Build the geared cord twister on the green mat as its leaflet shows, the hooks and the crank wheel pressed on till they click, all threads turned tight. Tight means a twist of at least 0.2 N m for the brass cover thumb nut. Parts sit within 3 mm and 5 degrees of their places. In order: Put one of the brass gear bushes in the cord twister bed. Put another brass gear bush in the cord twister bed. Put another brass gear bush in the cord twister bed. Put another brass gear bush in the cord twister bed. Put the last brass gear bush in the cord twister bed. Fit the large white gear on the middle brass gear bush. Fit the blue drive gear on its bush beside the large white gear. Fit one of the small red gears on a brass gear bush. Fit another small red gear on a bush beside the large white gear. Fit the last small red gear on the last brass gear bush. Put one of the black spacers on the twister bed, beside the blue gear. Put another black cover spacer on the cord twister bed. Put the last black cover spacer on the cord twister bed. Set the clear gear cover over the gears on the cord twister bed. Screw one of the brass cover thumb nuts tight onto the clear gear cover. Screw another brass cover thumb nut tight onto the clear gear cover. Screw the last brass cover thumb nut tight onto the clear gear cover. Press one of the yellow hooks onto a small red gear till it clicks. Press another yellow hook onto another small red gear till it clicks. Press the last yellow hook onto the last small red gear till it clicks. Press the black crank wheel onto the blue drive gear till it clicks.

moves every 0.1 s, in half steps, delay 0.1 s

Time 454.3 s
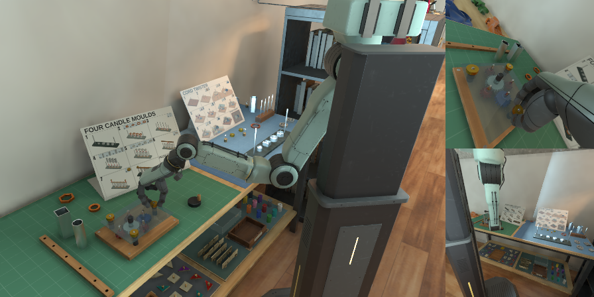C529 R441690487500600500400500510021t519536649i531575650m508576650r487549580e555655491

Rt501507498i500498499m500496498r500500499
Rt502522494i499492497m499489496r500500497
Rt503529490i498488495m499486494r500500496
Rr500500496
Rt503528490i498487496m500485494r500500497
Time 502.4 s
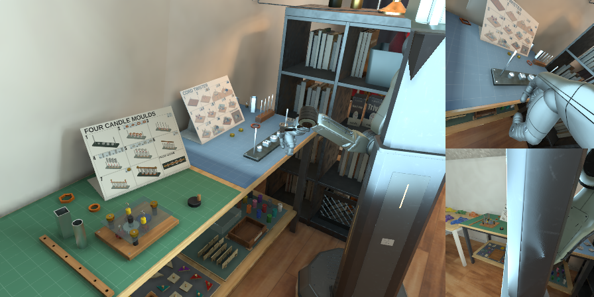C529 R575682575500600503480497598016t522531629i523581631m508552589r487548579e664659558

B534503560
B533503558
R499500502 B532502555
B531502552
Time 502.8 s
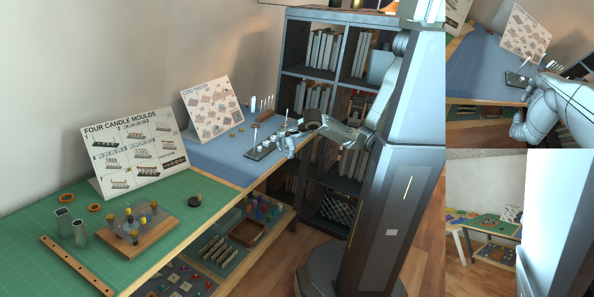C529 R572682568499600503460497592016t522531629i523581631m508552589r487548579e662659569

B530502552
B528502549
B527502545
B525502542
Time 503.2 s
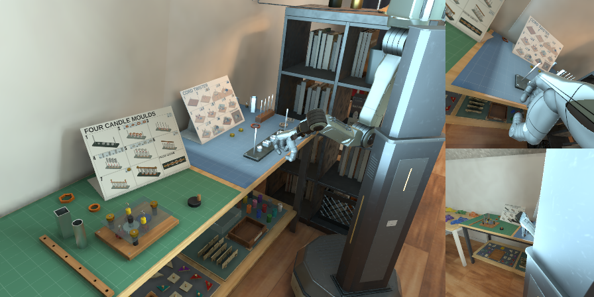C529 R571682562499600503445497584016t522531629i523581631m508552589r487548579e660659579

B524501539
B522501536
B520501534
B518501532
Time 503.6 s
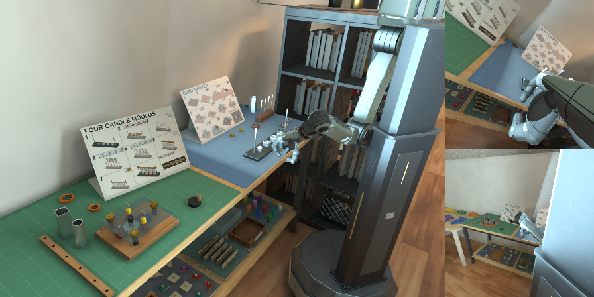C529 R571682557498600503434497575016t522531629i523581631m508552589r487548579e656659586

B517501529
R500500500 B516501526
B514501522
B511501519
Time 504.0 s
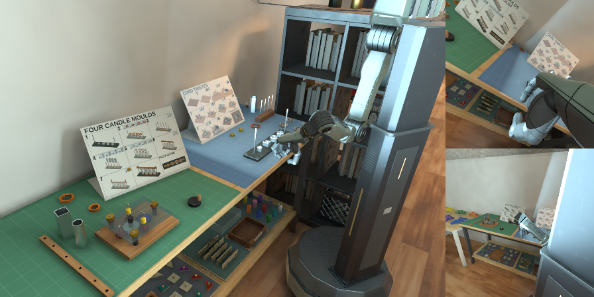C529 R571682554498600503427497568016t522531629i523581631m508552589r487548579e653659591

B509501517
R500500500 B507501514
B506501511
B504501508
